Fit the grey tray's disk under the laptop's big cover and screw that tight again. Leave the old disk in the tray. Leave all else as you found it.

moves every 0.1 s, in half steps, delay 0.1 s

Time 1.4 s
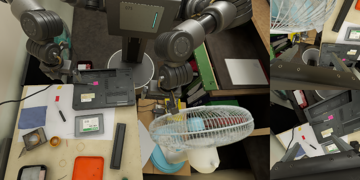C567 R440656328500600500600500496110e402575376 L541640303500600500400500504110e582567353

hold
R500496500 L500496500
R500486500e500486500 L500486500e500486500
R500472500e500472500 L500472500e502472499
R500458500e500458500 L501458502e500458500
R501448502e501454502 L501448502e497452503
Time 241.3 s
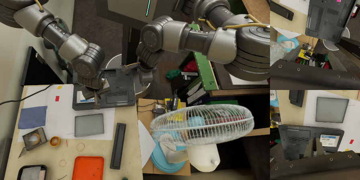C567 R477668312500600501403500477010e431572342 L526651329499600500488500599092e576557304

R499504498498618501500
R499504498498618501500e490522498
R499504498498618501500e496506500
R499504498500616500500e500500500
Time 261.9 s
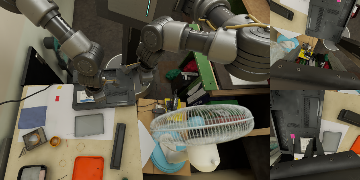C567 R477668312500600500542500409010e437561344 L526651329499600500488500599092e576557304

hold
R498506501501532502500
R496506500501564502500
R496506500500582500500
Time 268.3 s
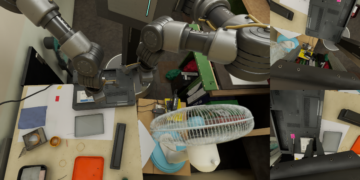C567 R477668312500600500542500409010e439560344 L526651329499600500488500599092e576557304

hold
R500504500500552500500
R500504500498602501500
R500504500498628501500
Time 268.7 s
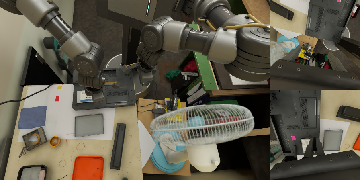C567 R477668312500600500522500402010e438561344 L526651329499600500488500599092e576557304

R499504498500628500500
R499504498500630500500
R499504498500630500500
R497504499498630501500
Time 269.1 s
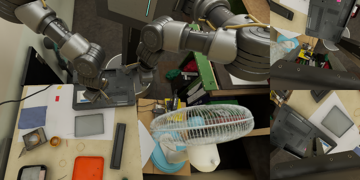C567 R477668312500600501430500429010e433569343 L526651329499600500488500599092e576557304

R497504499498632501500
R497504499498632501500
R497504499500630500500
R497504499500632500500e493514499
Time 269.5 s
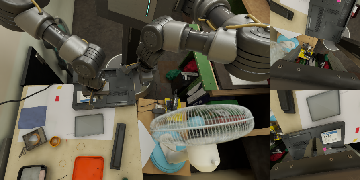C567 R477668312500600500400500499010e430574342 L526651329499600500488500599092e576557304

R497504499500630500500e502502499
R500504500498632501500e504494500
R500504500499630503500
R500504500499632503500e502502499
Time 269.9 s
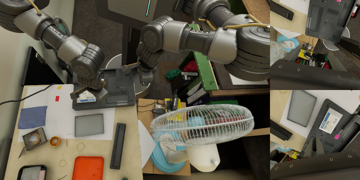C567 R477668312500600500446500584010e429575342 L526651329499600500488500599092e576557304

R497504499500632500500e502502499
R497504499500632500500e500500500
R498504501500630500500e496508500
R500504500498630501500e502502499
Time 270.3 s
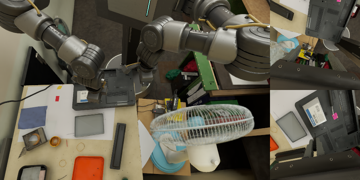C567 R477668312500600500522500598010e429575342 L526651329499600500488500599092e576557304

R500504500500632500500e502502499
R499504498500630500500
R500504500500622500500e502502499
R498504501500582500500
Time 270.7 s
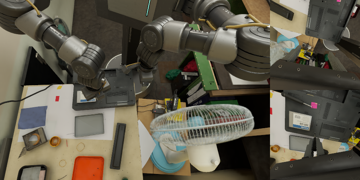C567 R477668312500600500590500544010e429576342 L526651329499600500488500599092e576557304

hold
hold
hold
R500498500
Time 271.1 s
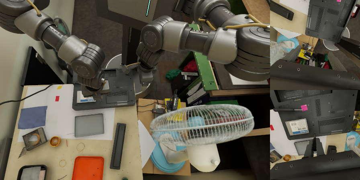C567 R477668312500600500598500521010e429576342 L526651329499600500488500599092e576557304

R500494500500494500500
R500494500500452500500
R500496500500404500500e512470503
R498498501500376500500
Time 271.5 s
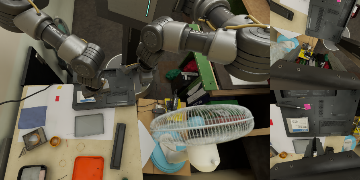C567 R477667312500600500586500551010e430573342 L526651329499600500488500599092e576557304

R500498500500374500500
R500500500500372500500
R500500500500372500500e520468504
R500500500500370500500
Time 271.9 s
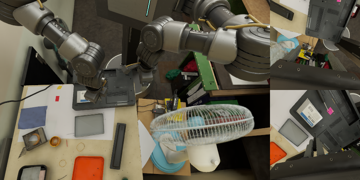C567 R477667312500600500514500599010e433567343 L526651329499600500488500599092e576557304

R500498500500372500500
R500498500500372500500
R499498498500374500500e522472505
R500500500499372498500e515480504
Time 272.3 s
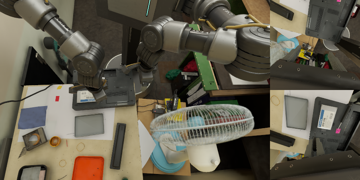C567 R477667312500600500432499573010e437561344 L526651329499600500488500599092e576557304

R500500500499370498500e505492502
R500500500500372500500e498500501
R500498500500372500500e500502500
R501500502500372500500e503496501
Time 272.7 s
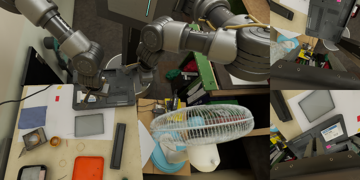C567 R477667312500600500400500493010e438560344 L526651329499600500488500599092e576557304

R501500502500370500500e498498501
R500500500500372500500e502500499
R500500500500372500500e497504499
R500500500500370500500e500500500
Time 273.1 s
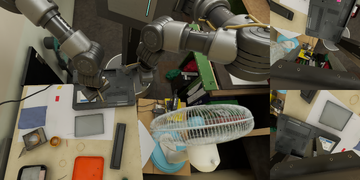C567 R477667312500600500435500424010e438560344 L526651329499600500488500599092e576557304

R501500502500370500500e500500500
R500500500500372500500e500500500
R500502500502382499500
R500508500502420499500e504502498
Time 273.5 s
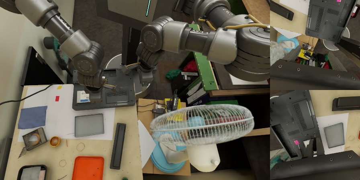C567 R477667312500600500519500402010e438560344 L526651329499600500488500599092e576557304

R498508501e501506497
R501506502500494500500e497506499
hold
hold
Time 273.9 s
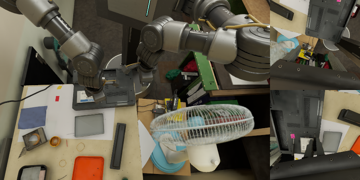C567 R477668312500600500542500409010e438560344 L526651329499600500488500599092e576557304

hold
R500506500500550500500
R500506500500600500500
R497506499500628500500
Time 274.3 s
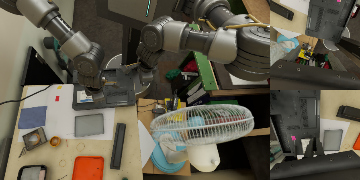C567 R477668312500600500511500401010e437563344 L526651329499600500488500599092e576557304

R497506499500630500500
R497506499500630500500
R499506498500630500500
R499506498500632500500e487530495
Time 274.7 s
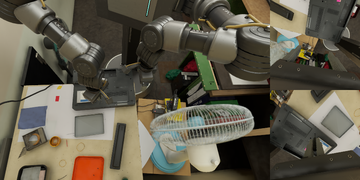C567 R477668312500600500429500429010e432569343 L526651329499600500488500599092e576557304

R500506500500630500500
R498506501498630501500
R498506501500630500500
R497506499500630500500e492522497
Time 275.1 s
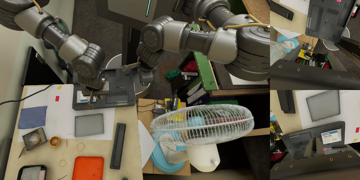C567 R477668312500600500401500510010e429575342 L526651329499600500488500599092e576557304

R497506499500632500500e499508498
R499506498501632502500e502502499
R500506500501630502500e502504499
R498506501501630502500e502504499
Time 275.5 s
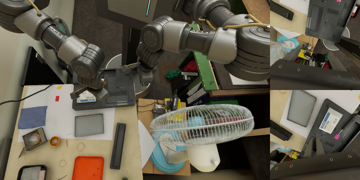C567 R477668312500600501447500585010e429575342 L526651329499600500488500599092e576557304

R498506501498630501500e502502499
R498506501500630500500e502502499
R498506501500630500500e502502499
R497506499500632500500e502502499
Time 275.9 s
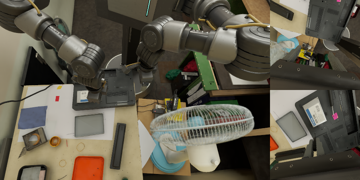C567 R477668312500600500533500594010e429575342 L526651329499600500488500599092e576557304

R498506501500630500500e504504498
R498506501500630500500
R498506501501622502500e495516498
R497506499502582499500
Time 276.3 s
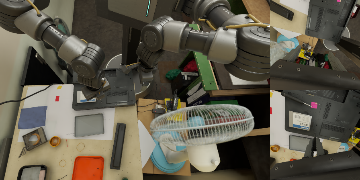C567 R477668312500600500594500535010e428577342 L526651329499600500488500599092e576557304

R497506499500534500500
hold
R500506500501502502500
hold
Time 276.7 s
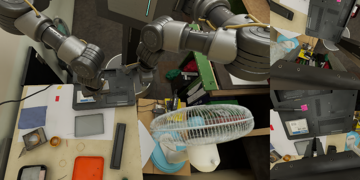C567 R477668312500600500598500521010e428577342 L526651329499600500488500599092e576557304

hold
R498506501
R498502501
R498496501
R500494500500474500500
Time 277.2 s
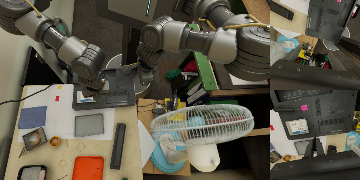C567 R477668312500600500598500521010e428577342 L526651329499600500488500599092e576557304

R500494500500426500500e508474503
R501496502500388500500
R500496500500374500500
R500500500500372500500e511472504
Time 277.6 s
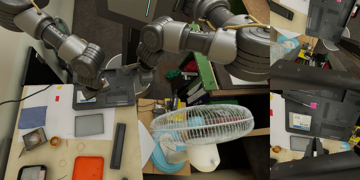C567 R477667312500600500573500568010e430572342 L526651329499600500488500599092e576557304

R499500498500372500500
R500500500500372500500e518466505
R500498500500372500500
R500498500500372500500
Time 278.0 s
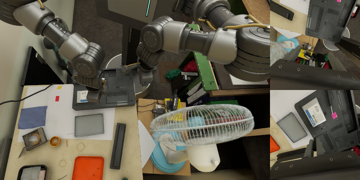C567 R477667312500600500503500600010e433567343 L526651329499600500488500599092e576557304

R500500500499372498500e518472505
R500500500499372498500
R500500500500372500500e513480505
R500500500500372500500
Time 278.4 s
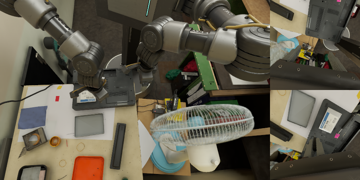C567 R477667312500600500417500556010e437561344 L526651329499600500488500599092e576557304

R500498500500372500500e502500499
R500498500500372500500
R501500502500372500500e497504499
R500500500500372500500e497504499
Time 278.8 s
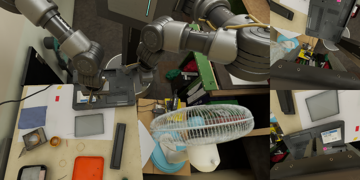C567 R477667312500600500402500480010e438560344 L526651329499600500488500599092e576557304

R501500502500370500500e500502500
R500500500500370500500e500500500
R501500502500372500500e503498501
R500500500502372499500e500500500
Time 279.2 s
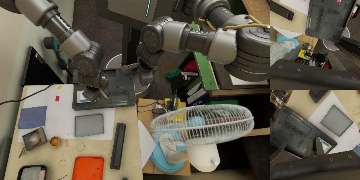C567 R477667312500600500464500407010e438560344 L526651329499600500488500599092e576557304

R500502500500372500500e502502499
R500506500500400500500e498510496
R498508501500446500500
R498506501
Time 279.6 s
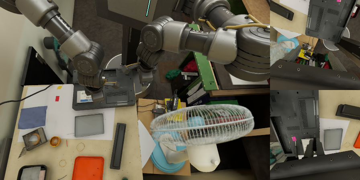C567 R477668312500600500539500408010e437561344 L526651329499600500488500599092e576557304

R500504500
hold
R500504500
R500504500500500500500
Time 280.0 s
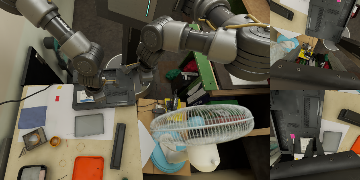C567 R477668312500600500542500409010e438561344 L526651329499600500488500599092e576557304

R500504500500506500500
R500504500500546500500
R500506500500592500500
R500506500500622500500
